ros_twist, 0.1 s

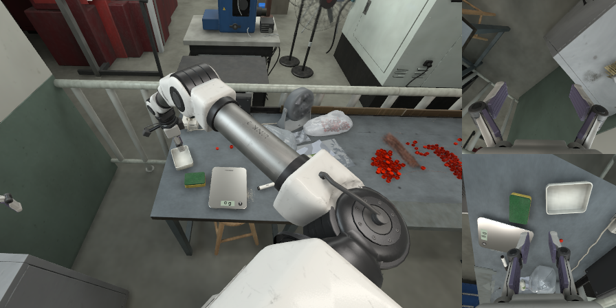R 693 -302 203, -6 -12 -99, 92 -39 -1, 32. L 680 248 334, 0 0 -100, 0 100 0, 96. Camera 115 -52 866, 46 -43 -77, -68 -73 0

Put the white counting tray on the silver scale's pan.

right_twist: {linear: {x: 0.043, y: 0.009, z: -0.007}, angular: {x: 0.00, y: 0.00, z: 0.00}}
right_gripper: {position: 0.032}
left_twist: {linear: {x: 0.001, y: 0.004, z: -0.001}, angular: {x: 0.00, y: 0.00, z: 0.00}}
left_gripper: {position: 0.096}
